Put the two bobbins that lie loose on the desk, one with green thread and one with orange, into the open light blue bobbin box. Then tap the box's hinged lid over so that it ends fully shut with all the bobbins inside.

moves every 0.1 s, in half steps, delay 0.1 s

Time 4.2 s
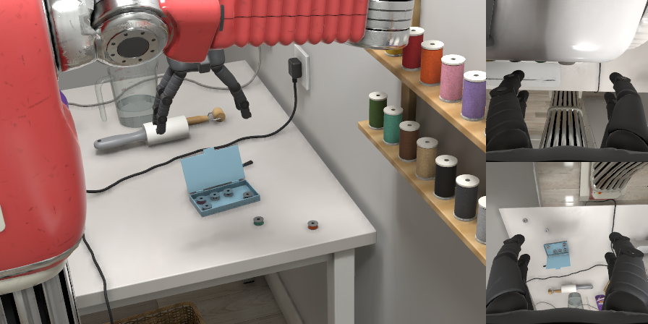C529 R475648557500600500404500474126t518426647i518574647m482574647r482426647e541589509 L377657562500600500596500526126t518574647i518426647m482426647r482574647e312605512

R499498498 L499498498
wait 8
R500500500
R500512508498500501500t500504500i500496500m500496500r500504500
R499530519496500499500t500507500i500493500m500493500r500507500
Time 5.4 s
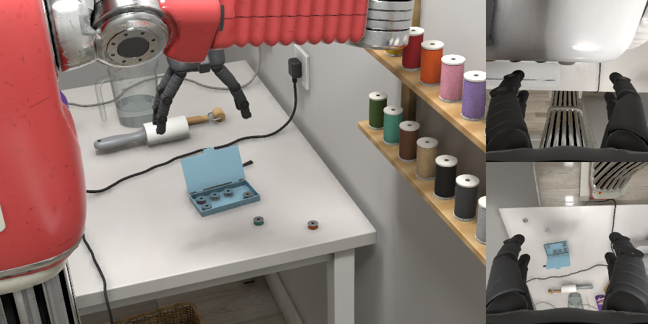C529 R475648557500600500404500474126t518426647i518574647m482574647r482426647e541589509 L377657562500600500596500526126t518574647i518426647m482426647r482574647e312605512

R499550532491502498500t500510500i500490500m500490500r500510500
R501566539489502497500t500510500i500490500m500490500r500510500
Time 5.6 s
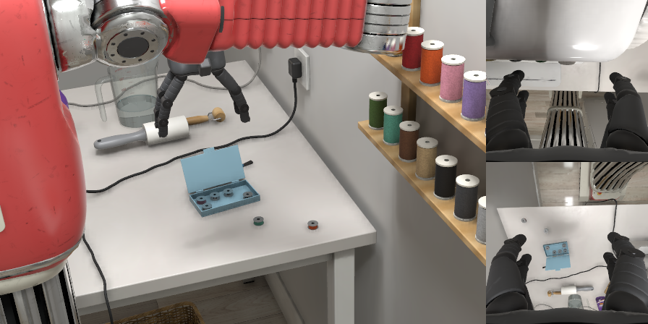C529 R475651559500600498404500474123t518430647i518569647m482569647r482431647e540592510 L377657562500600500596500526126t518574647i518426647m482426647r482574647e312605512

R510582543484502494500t500509500i500490500m500490500r500510500
R523590543481502493500t500506500i500490500m500490500r500510500
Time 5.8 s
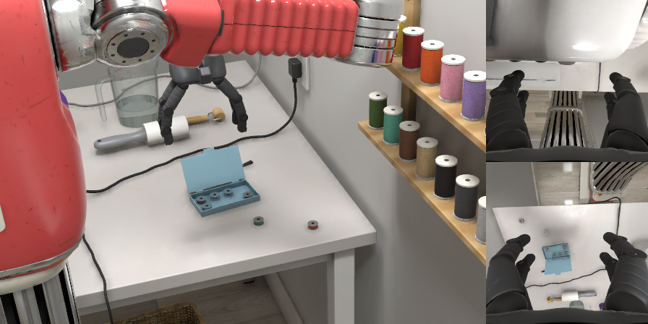C529 R475659563501600493403499474110t518437647i518563647m482563647r482437647e536599513 L377657562500600500596500526126t518574647i518426647m482426647r482574647e312605512

R542590536479502494500t500505500i500489500m500489500r500511500
R557586525482502495500t500505500i500489500m500489500r500511500
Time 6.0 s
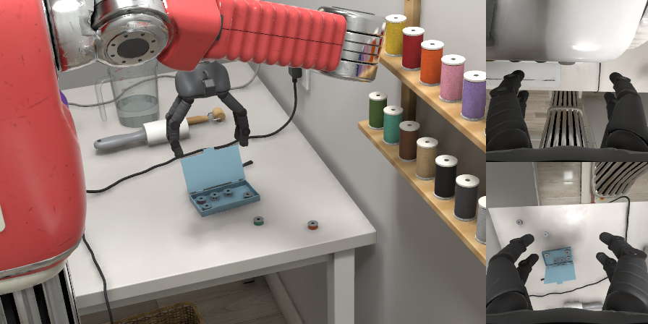C529 R477666567503599488403500475101t518441647i518558647m482558647r482442647e531605516 L377657562500600500596500526126t518574647i518426647m482426647r482574647e312605512

R574578512484502494500t500507500i500489498m500489498r500511498
R590572501484502494500t500508499i500489493m500489493r500511493
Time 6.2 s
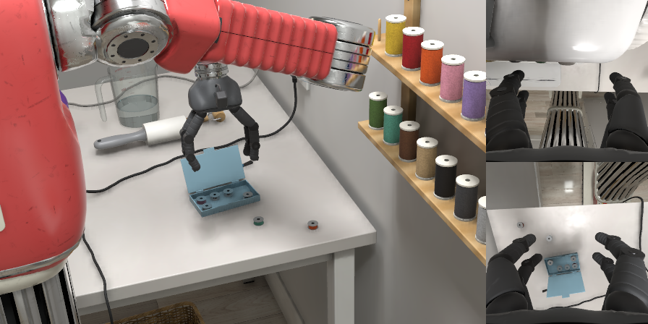C529 R483678571505597478403499476089t518445647i518550647m482550647r482450647e528609518 L377657562500600500596500526126t518574647i518426647m482426647r482574647e312605512

R597562490491502496500t500508499i500489489m500489489r500511489
R600556485498500499500t500508497i500490487m500490487r500510487
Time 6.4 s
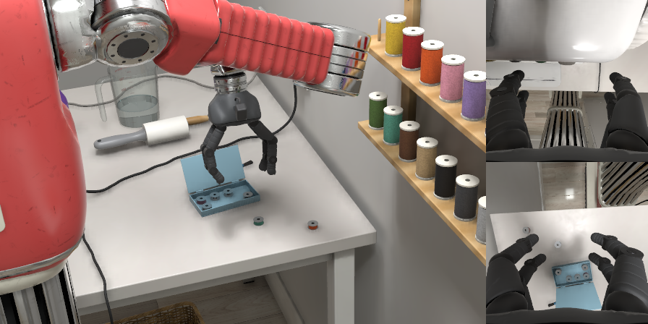C529 R493686571506596471403500477077t518450647i518542645m482542645r482458645e527611518 L377657562500600500596500526126t518574647i518426647m482426647r482574647e312605512

R599554483t500509493i500496493m500496493r500504493 L501496498
R594556485t500509490i500496494m500496494r500504494
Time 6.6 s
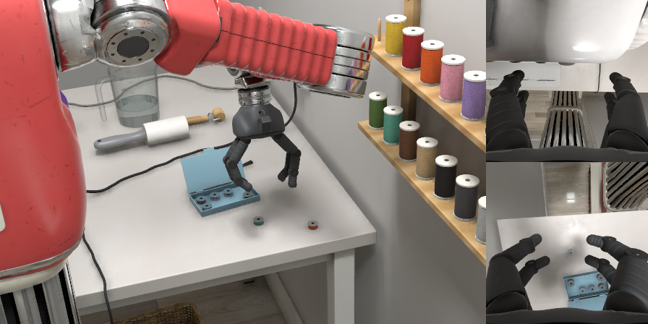C529 R504693570507595470403500477064t518455646i518535636m482535636r482465636e529610515 L377657562500600500596500526126t518574647i518426647m482426647r482574647e312605512

R582556488t500509488i500497497m500497497r500503497
R564554492t500508492i500499500m500499500r500500499
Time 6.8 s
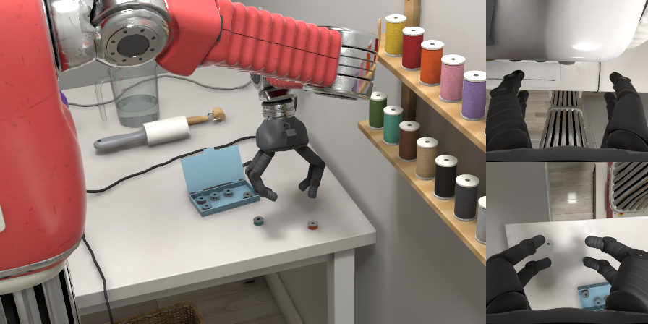C529 R511698568507595470403499477057t518460642i518533633m482533633r482467633e530610513 L377657562500600500596500526126t518574647i518426647m482426647r482574647e312605512

R543546496t500506501i500493498m500493498r500507498
R523536500t500497503i500499499m500499499r500501499
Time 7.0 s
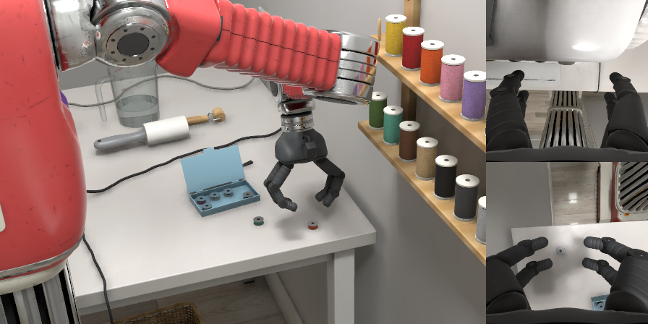C529 R521705567507595470403499477048t518467633i518531631m482531631r482469631e530612513 L377657562500600500596500526126t518574647i518426647m482426647r482574647e312605512

R510520499t500499498r500501500
Rt500502496i500500499m500500499r500501500
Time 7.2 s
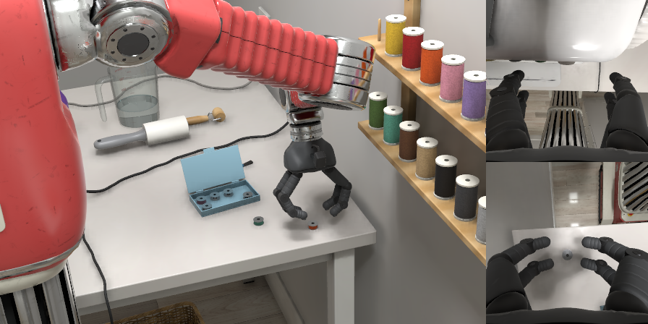C529 R524710567507595470403499477043t518468636i518528630m482528630r482472630e528614513 L377657562500600500596500526126t518574647i518426647m482426647r482574647e312605512

Rt500507497i500490497m500490497r500510497
Rt500499500i500501501m500501501r500499500
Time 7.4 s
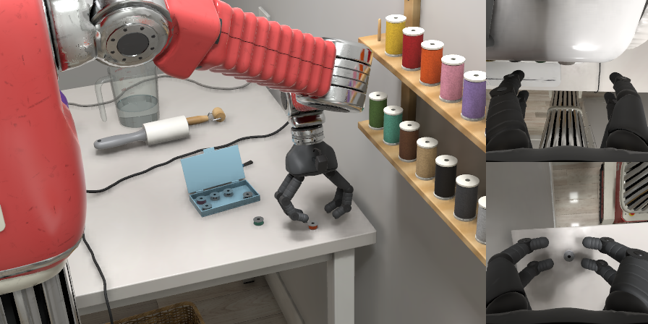C529 R524711567507595470403500477045t518468632i518529630m482529630r482471631e528615513 L377657562500600500596500526126t518574647i518426647m482426647r482574647e312605512

Rt500500499
Ri500506502m500506502
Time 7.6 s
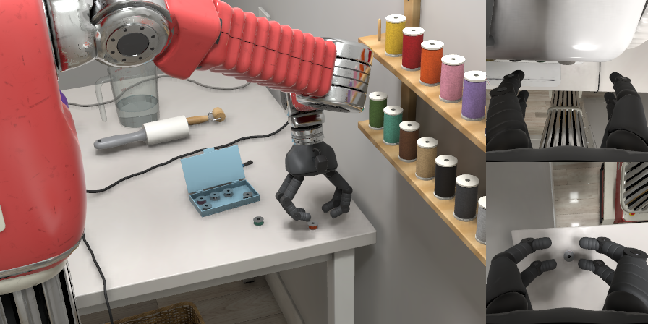C529 R524711567507595470403500477037t518471632i518524629m482524629r482476629e528615513 L377657562500600500596500526126t518574647i518426647m482426647r482574647e312605512

hold
R499496498
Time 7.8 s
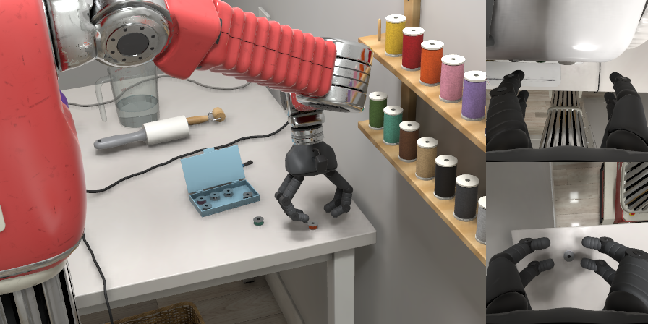C529 R524711567507595470403500477043t518470631i518529631m482529631r482471630e528615513 L377657562500600500596500526126t518574647i518426647m482426647r482574647e312605512

hold
hold
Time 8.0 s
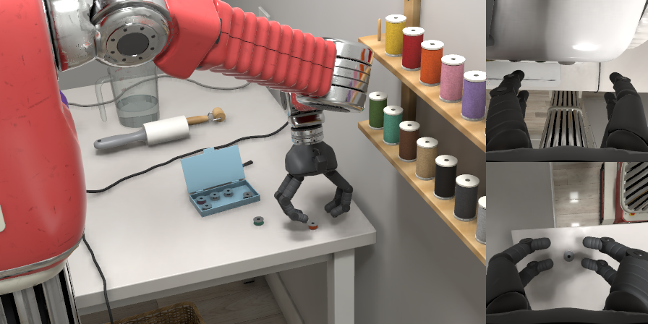C529 R524711567507595470403500477044t518470631i518530631m482530631r482470630e528614513 L377657562500600500596500526126t518574647i518426647m482426647r482574647e312605512

hold
R499500498t500505500i500496500m500496500r500503500
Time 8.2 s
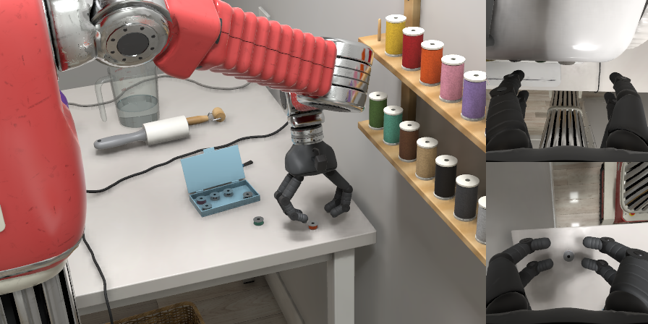C529 R524710567507595470403500477044t518470631i518530631m482530631r482470630e528614513 L377657562500600500596500526126t518574647i518426647m482426647r482574647e312605512

R498504499498500499500t500506500i500495500m500495500r500505500
R496506499i500495500m500495500
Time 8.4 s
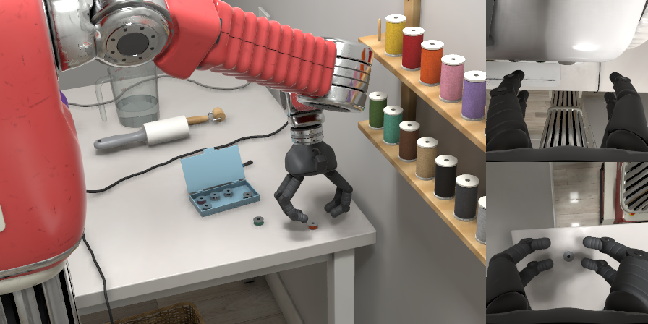C529 R524711567507595470403500477044t518470631i518530631m482530631r482470630e528614513 L377657562500600500596500526126t518574647i518426647m482426647r482574647e312605512

R496508499t500500499i500498499m500498499r500502499
R499508498t500505497i500491496m500491496r500509496
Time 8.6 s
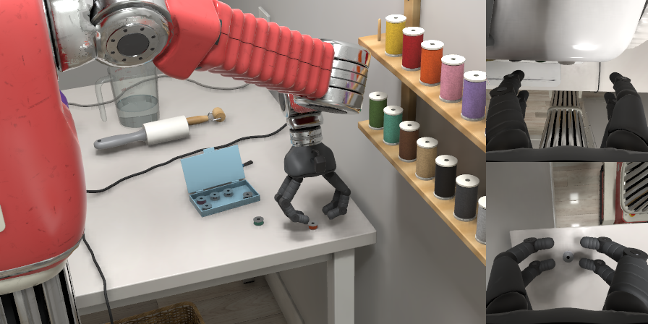C529 R524712567508595469403500477034t518476631i518526631m482526631r482474630e527615514 L377657562500600500596500526126t518574647i518426647m482426647r482574647e312605512

R501508498t500499500i500499500m500499500r500501500
R501508498t500501500i500496499m500496499r500503500
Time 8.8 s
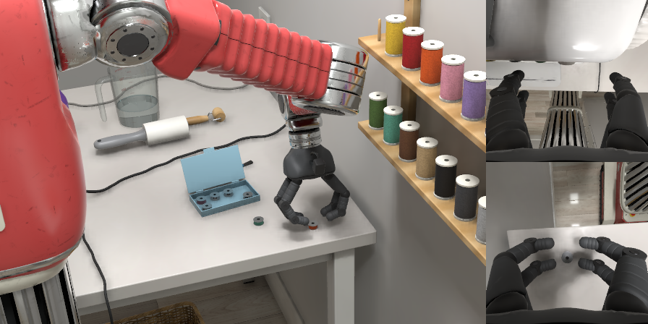C529 R524712567508595469403500477033t518475630i518525630m482525630r482475630e526616514 L377657562500600500596500526126t518574647i518426647m482426647r482574647e312605512

R500510500t500498501i500503502m500503502r500497502
R500510500
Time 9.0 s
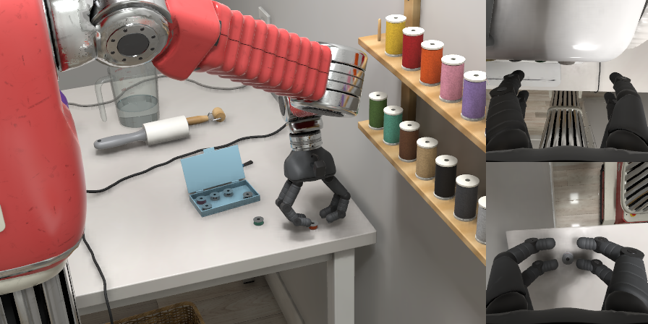C529 R524714567508595469403500477029t518477630i518522629m482522629r482478629e526617514 L377657562500600500596500526126t518574647i518426647m482426647r482574647e312605512

R500508500t500499501r500498501
R499508498
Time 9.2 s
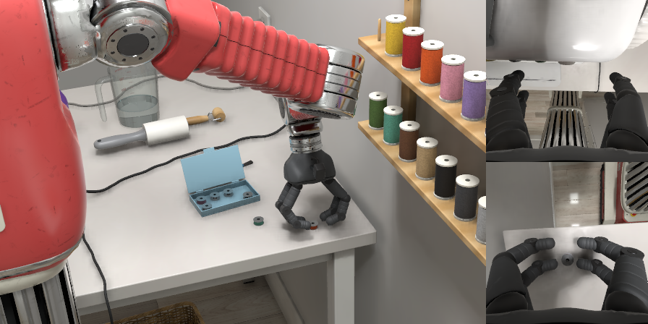C529 R524715567507595469403500477031t518476630i518523630m482523630r482477630e525618515 L377657562500600500596500526126t518574647i518426647m482426647r482574647e312605512

R499508498
R499510498
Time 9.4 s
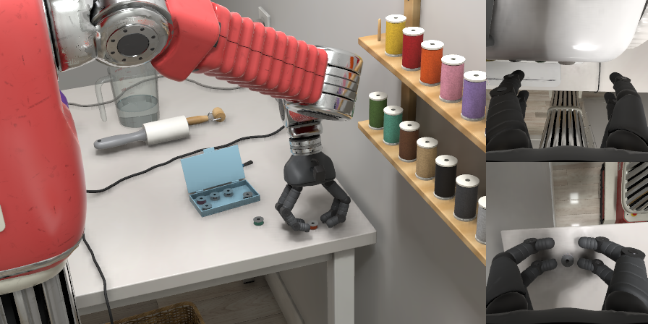C529 R524716567508595469403500477032t518476630i518523630m482523630r482476630e524618515 L377657562500600500596500526126t518574647i518426647m482426647r482574647e312605512

R500508500
R500496500
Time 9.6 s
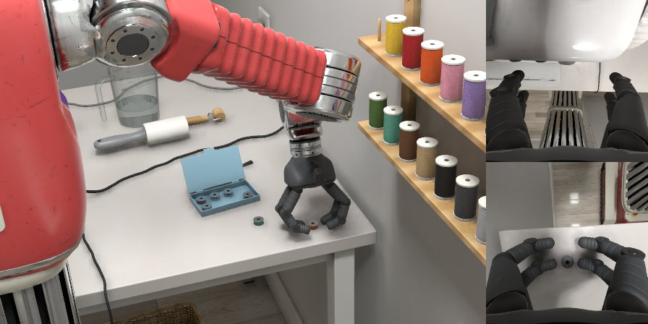C529 R524717567508595469403500477032t518476631i518524630m482523630r482477630e524619515 L377657562500600500596500526126t518574647i518426647m482426647r482574647e312605512

hold
Rm500501501
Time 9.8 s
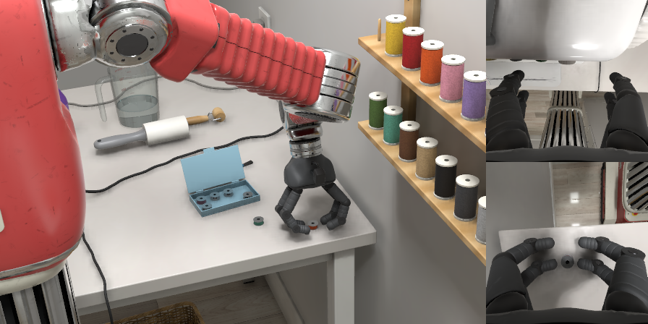C529 R524717567508595470403500477032t518476631i518524630m482523630r482476630e524619515 L377657562500600500596500526126t518574647i518426647m482426647r482574647e312605512

hold
hold
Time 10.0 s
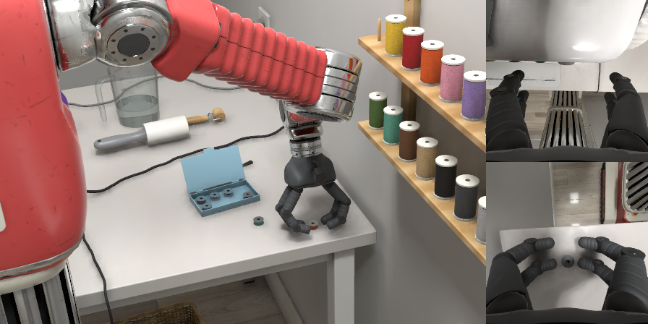C529 R524717567508595469403500477032t518476631i518524630m482524630r482476630e524619515 L377657562500600500596500526126t518574647i518426647m482426647r482574647e312605512

hold
R499494498501500502500t500504500i500497500m500497500r500503500
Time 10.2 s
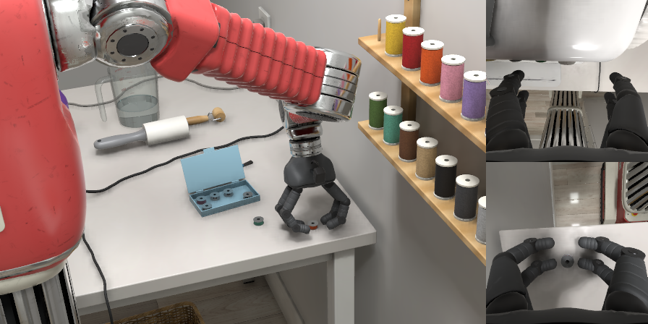C529 R524717567508595469403500477032t518476631i518524630m482524630r482476630e524619515 L377657562500600500596500526126t518574647i518426647m482426647r482574647e312605512

R499490496502502501500t500506500i500495500m500495500r500505500
R501492496m500495500
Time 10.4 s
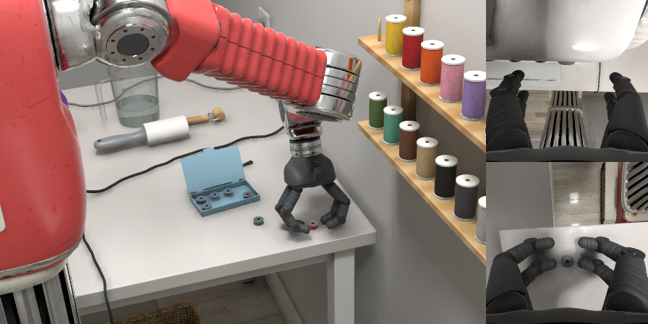C529 R524717567507595469403500477031t518476631i518523631m482524631r482476630e524618515 L377657562500600500596500526126t518574647i518426647m482426647r482574647e312605512

R501496498500500500500t500503500i500495500m500495500r500505500
Rt500502500i500495500m500495500r500505500
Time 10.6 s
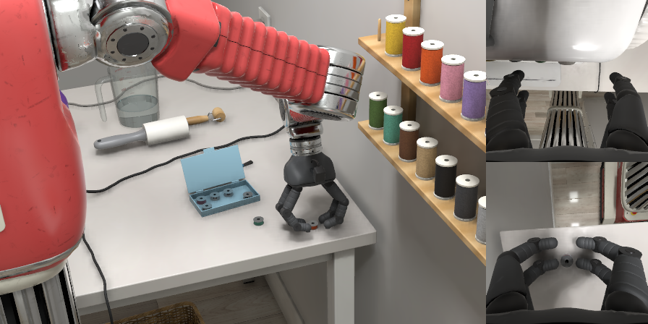C529 R523716567507595470403500477023t518481631i518520630m482520631r482480630e525618514 L377657562500600500596500526126t518574647i518426647m482426647r482574647e312605512

Rt500502500i500495500m500495500r500505500
R501496498t500503500i500495500m500495500r500505500
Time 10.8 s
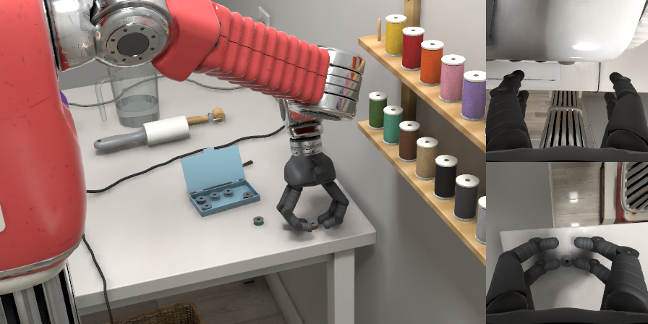C529 R524716567507595470403500477019t518482631i518517631m482517631r482482630e525618514 L377657562500600500596500526126t518574647i518426647m482426647r482574647e312605512

Rt500504500i500495500m500498500r500502500
Rt500504500i500495500m500500499r500499500
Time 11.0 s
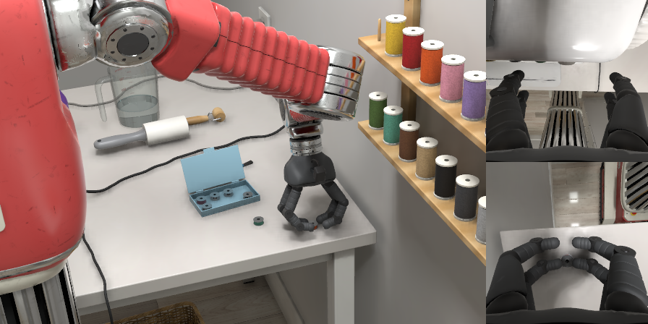C529 R524716567507595470403500477016t518483631i518515631m482516631r482484630e525618514 L377657562500600500596500526126t518574647i518426647m482426647r482574647e312605512

Rt500504500i500495500r500499500
Rt500504500i500495500m500501500
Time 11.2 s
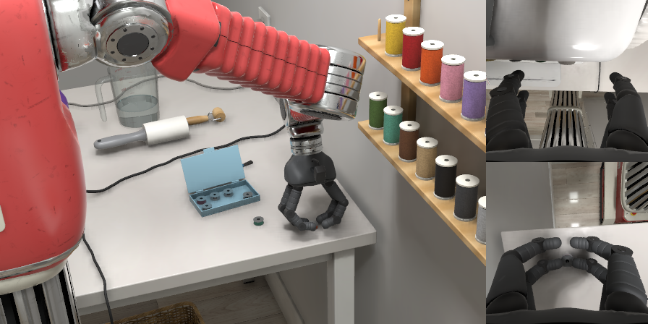C529 R524716567507595470403500477009t518486631i518511631m482515631r482485631e525618514 L377657562500600500596500526126t518574647i518426647m482426647r482574647e312605512

Rt500504499i500495500
Rt500504500i500496500
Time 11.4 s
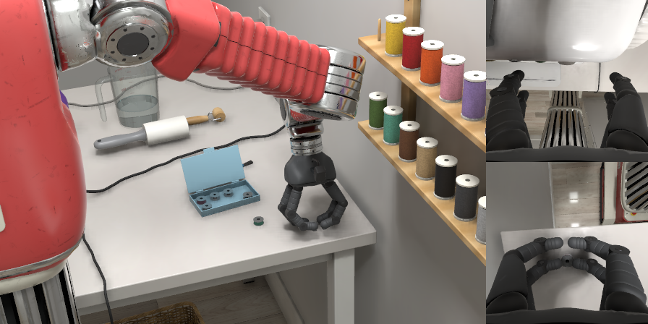C529 R524716567507595470403500477004t518488631i518508631m482515630r482484631e525618514 L377657562500600500596500526126t518574647i518426647m482426647r482574647e312605512

Rt500504500i500497500
Rt500504500
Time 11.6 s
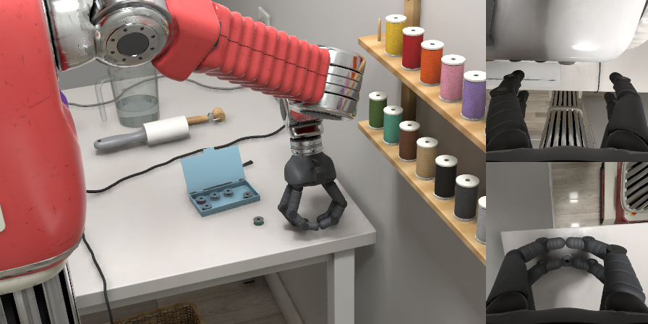C529 R524716567507595470403500477000t518491631i518506631m482516631r482484631e525618514 L377657562500600500596500526126t518574647i518426647m482426647r482574647e312605512

Rt500504500
Rt500500499i500496498m500497499r500503499
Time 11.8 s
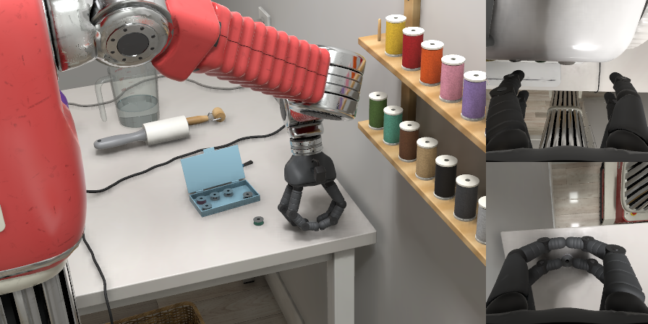C529 R524716567507595470403500477000t518492631i518506631m482516631r482484631e525618514 L377657562500600500596500526126t518574647i518426647m482426647r482574647e312605512

Rt500500498i500496497m500496498r500504498
Rt500501498i500494497m500495499r500505499
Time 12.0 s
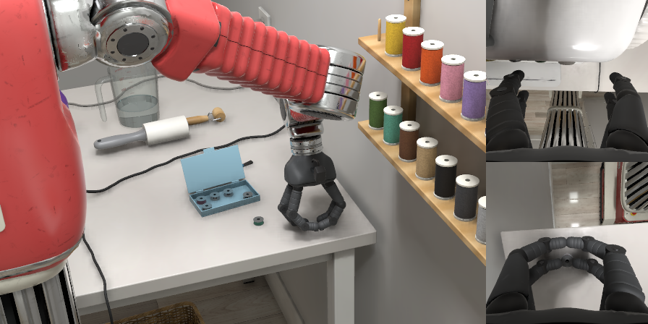C529 R524716567507595470403500477000t518493632i518506632m482516631r482484631e525618514 L377657562500600500596500526126t518574647i518426647m482426647r482574647e312605512

Rm500496499r500504499
Ri500496498
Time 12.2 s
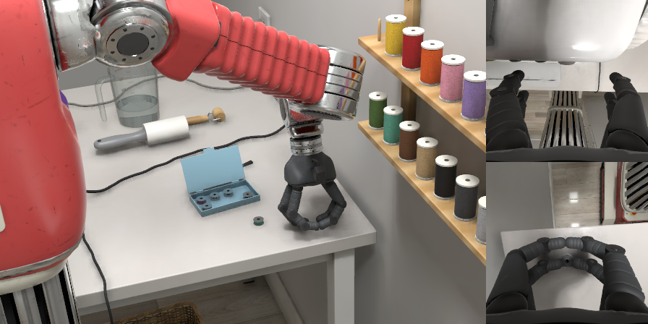C529 R524716567507595470403500477000t518492631i518505631m482515630r482485630e525618514 L377657562500600500596500526126t518574647i518426647m482426647r482574647e312605512

hold
R500490500
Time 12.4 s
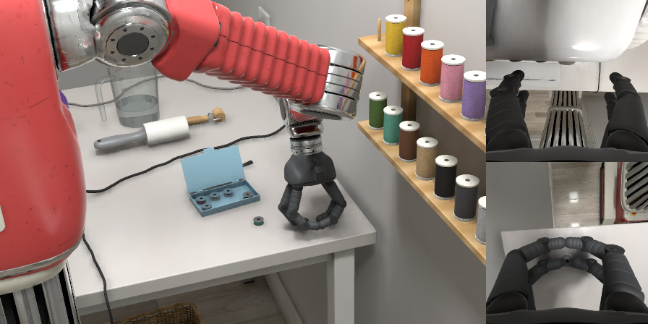C529 R524716567507595470403500477000t518492631i518504631m482515631r482485631e525618514 L377657562500600500596500526126t518574647i518426647m482426647r482574647e312605512

R499480504500502500500
R495468518i500497498
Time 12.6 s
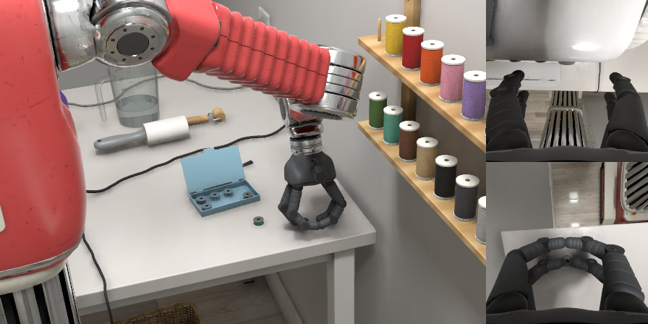C529 R524716567507595470403500477000t518492631i518504631m482515631r482485631e526617514 L377657562500600500596500526126t518574647i518426647m482426647r482574647e312605512

R487462533500504500500
R473466558500506500500
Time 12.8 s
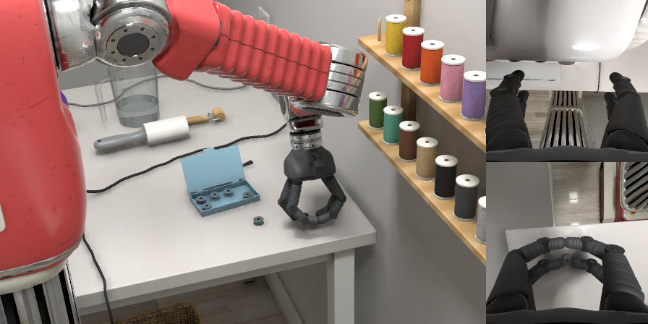C529 R523712568507595470402500478000t518492631i518504631m482515631r482485631e526616514 L377657562500600500596500526126t518574647i518426647m482426647r482574647e312605512

R462476578500508500500t500501498
R445484581500510500500
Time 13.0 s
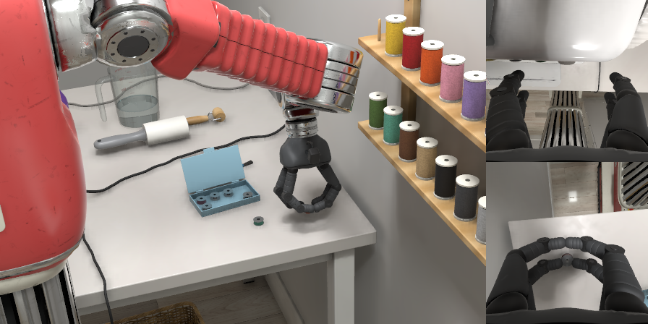C529 R521709574506595470402500480000t518492631i518504631m482515631r482485631e523616518 L377657562500600500596500526126t518574647i518426647m482426647r482574647e312605512

R428490567499512498500t500501499
R407494531499510498500
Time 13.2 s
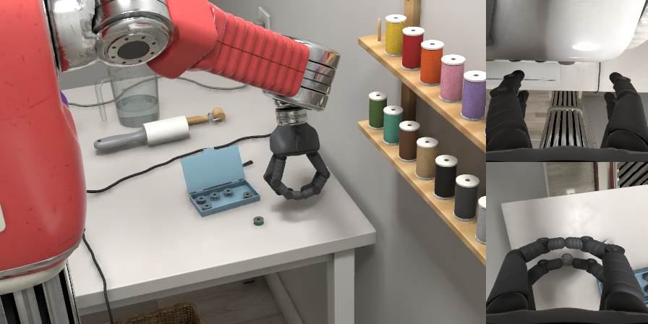C529 R515707583504595469401499484000t518491630i518504630m482515631r482485631e514618526 L377657562500600500596500526126t518574647i518426647m482426647r482574647e312605512

R396496499502510499500
R395500491502510499500i500498498
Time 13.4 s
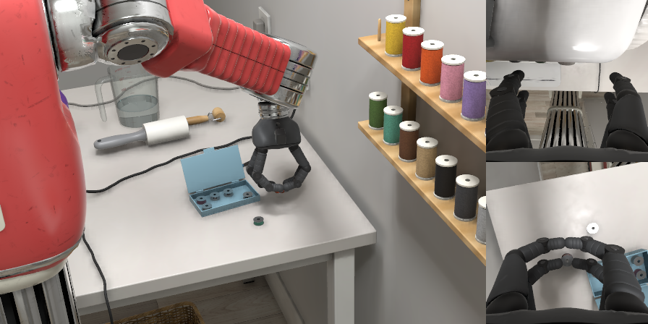C529 R505707588504595469401500488000t518491630i518504630m482515631r482485631e508619530 L377657562500600500596500526126t518574647i518426647m482426647r482574647e312605512

R404500499500508500500
R419502515
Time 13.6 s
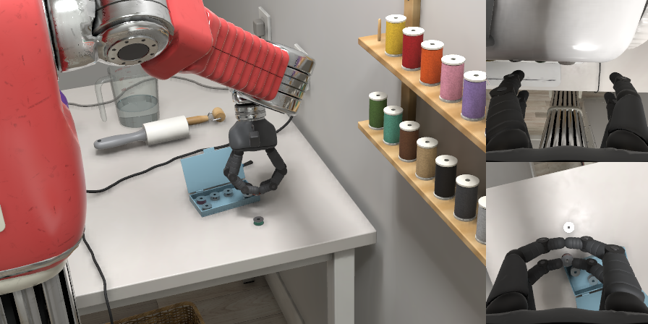C529 R494707586503595470400500492000t518491630i518504630m482515631r482485631e507621529 L377657562500600500596500526126t518574647i518426647m482426647r482574647e312605512

R438506524500502500500
R458514521
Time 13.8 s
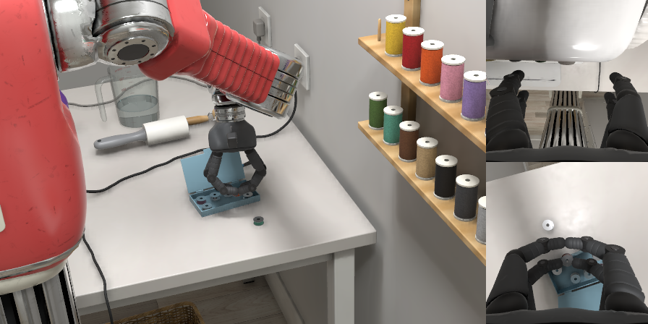C529 R485707588502595469400500493000t518491630i518504630m482515631r482485631e502623531 L377657562500600500596500526126t518574647i518426647m482426647r482574647e312605512

R474516512
R487510506
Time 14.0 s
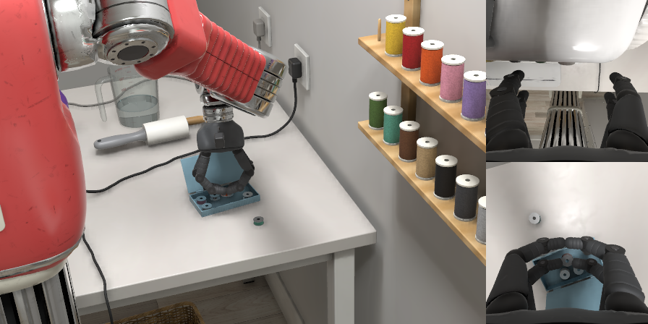C529 R480709591502595469400500494000t518491630i518504630m482515631r482485631e496623534 L377657562500600500596500526126t518574647i518426647m482426647r482574647e312605512

hold
R502498499
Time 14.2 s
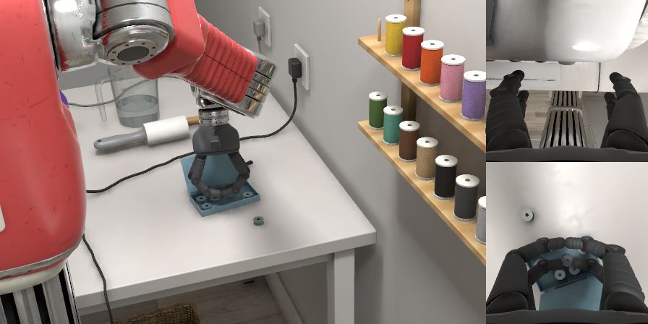C529 R478711591502595469400500494000t518491630i518504630m482515631r482485631e493624535 L377657562500600500596500526126t518574647i518426647m482426647r482574647e312605512

hold
hold
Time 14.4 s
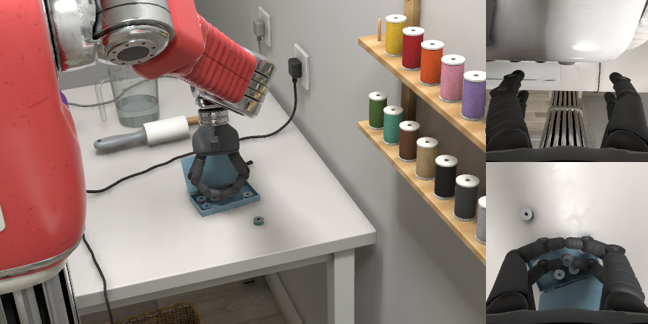C529 R478711591502595469400500494000t518491630i518504630m482515631r482485631e493623535 L377657562500600500596500526126t518574647i518426647m482426647r482574647e312605512

hold
R502510499
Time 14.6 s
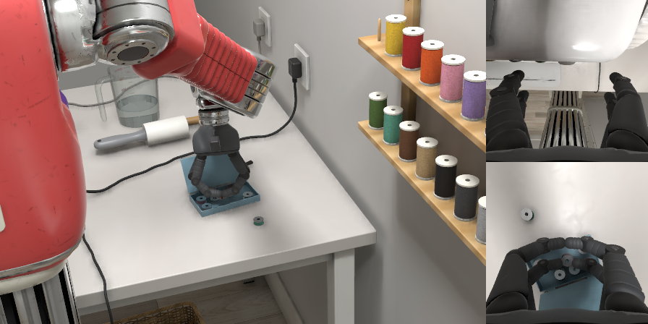C529 R478711591502595469400500494000t518491630i518504630m482515631r482485631e493624535 L377657562500600500596500526126t518574647i518426647m482426647r482574647e312605512

R502520499501500502500
R499516498
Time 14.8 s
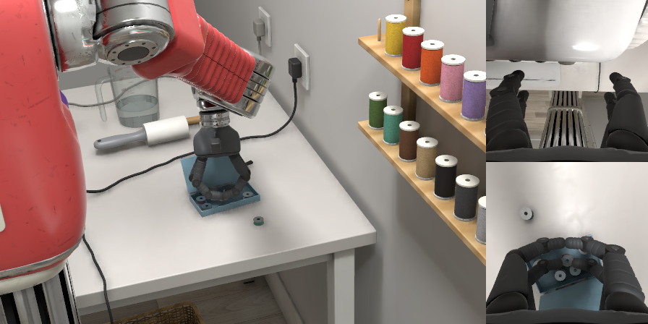C529 R479712592502595469400500494000t518491630i518504630m482515631r482485631e492624535 L377657562500600500596500526126t518574647i518426647m482426647r482574647e312605512

R499508498
hold
